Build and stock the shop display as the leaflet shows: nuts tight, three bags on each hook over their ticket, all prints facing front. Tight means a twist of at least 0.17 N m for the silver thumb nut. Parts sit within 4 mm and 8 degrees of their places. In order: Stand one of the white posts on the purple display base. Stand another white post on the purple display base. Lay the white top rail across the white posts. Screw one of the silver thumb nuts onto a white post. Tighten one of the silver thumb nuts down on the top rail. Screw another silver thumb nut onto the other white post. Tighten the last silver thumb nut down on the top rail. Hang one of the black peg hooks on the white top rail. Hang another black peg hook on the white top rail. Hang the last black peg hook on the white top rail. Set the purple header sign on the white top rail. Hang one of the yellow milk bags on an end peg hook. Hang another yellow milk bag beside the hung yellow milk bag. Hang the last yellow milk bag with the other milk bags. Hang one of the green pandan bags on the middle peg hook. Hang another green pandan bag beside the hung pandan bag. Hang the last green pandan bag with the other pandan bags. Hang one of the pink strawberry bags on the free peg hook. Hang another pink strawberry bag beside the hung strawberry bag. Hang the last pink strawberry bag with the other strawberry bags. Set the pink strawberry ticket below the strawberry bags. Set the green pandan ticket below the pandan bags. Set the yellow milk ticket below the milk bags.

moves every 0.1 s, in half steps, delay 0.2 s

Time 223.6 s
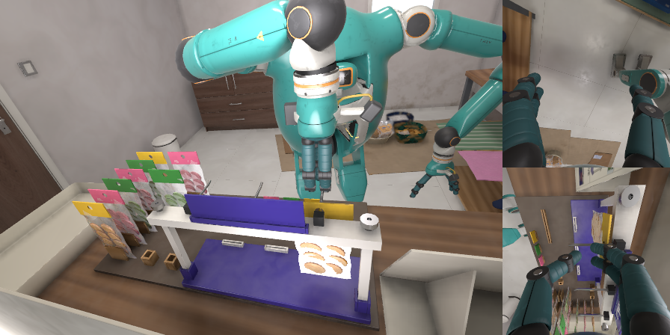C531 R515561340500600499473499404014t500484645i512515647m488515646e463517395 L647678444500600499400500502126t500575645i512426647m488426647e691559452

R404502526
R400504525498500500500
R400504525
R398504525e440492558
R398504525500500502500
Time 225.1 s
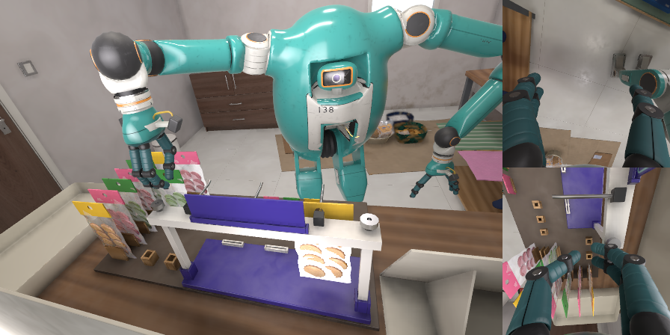C531 R437563360499600495472495404015t500483645i512515647m488515646e423514437 L647678444500600499400500502126t500575645i512426647m488426647e691559452

R400502525e492490530
R400502525498500502500e493498522
R400508527e495500518
R398500527498500502500
R400504525
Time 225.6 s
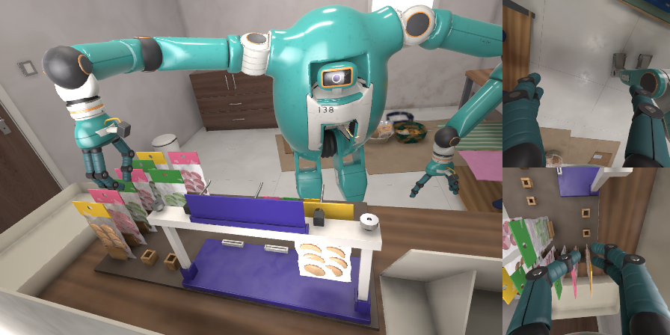C531 R409565366498600493472493404015t500483645i512515647m488515646e421512444 L647678445500600500400500502126t500575645i512426647m488426647e691559452

R402506526498502502500
R406510524
R423522519
R443532512
R463532508
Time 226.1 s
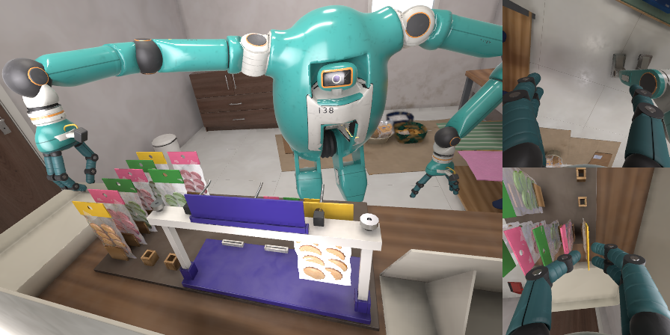C531 R383566373498600491471491405015t500483645i512515647m488515646e421516441 L647678444500600499400500502126t500575645i512426647m488426647e691559452

R480524505
R492512501500500502500
hold
hold
R500500500
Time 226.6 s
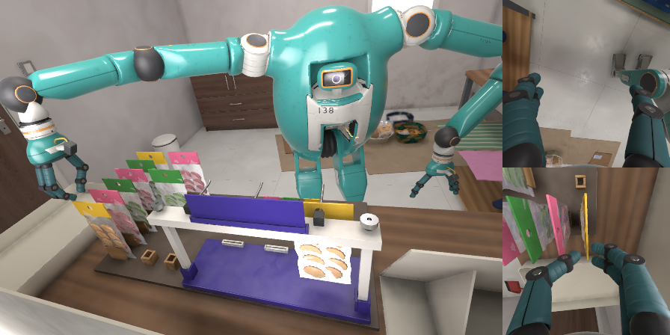C531 R376572374498600491471491405015t500483645i512515647m488515646e422519439 L647678444500600499400500502126t500575645i512426647m488426647e691559452

R500502500
R500512500
R502520498
R502526496
R500528496t500504500i500496500m500496500
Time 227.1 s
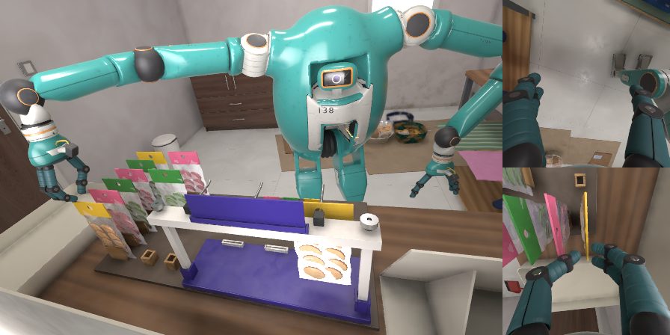C531 R376574374497600491471491405015t500483645i512515647m488515646e422519439 L647678444500600499400500502126t500575645i512426647m488426647e691559452

R500522498i500495500
R500512500t500504500i500495500m500496500
Rt500504500i500495500m500495500
Rt500504500i500495500m500495500
R500500500t500504500i500495500
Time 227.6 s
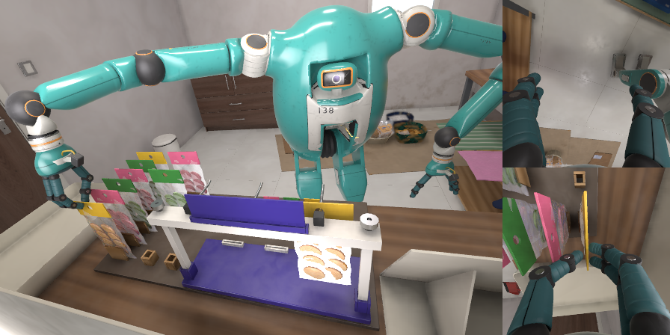C531 R376579373498600491471491405006t500488645i512510647m488511646e421521439 L647678444500600499400500502126t500575645i512426647m488426647e691559452

Rt500504500i500495500m500495500
Rt500501499i500498499m500499499
Rt500505497i500496497m500497498
R500498500t500509495i500493496m500494497
R500484500t500510495i500492496m500493497
R500464500
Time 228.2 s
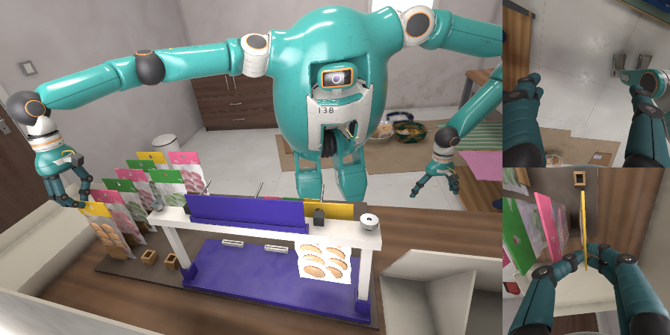C531 R376579373498600491471491405000t500491645i512507646m488507646e421521439 L647678444500600499400500502126t500575645i512426647m488426647e691559452

R500446500
R502438498
R510448495
R523466491
R547484483
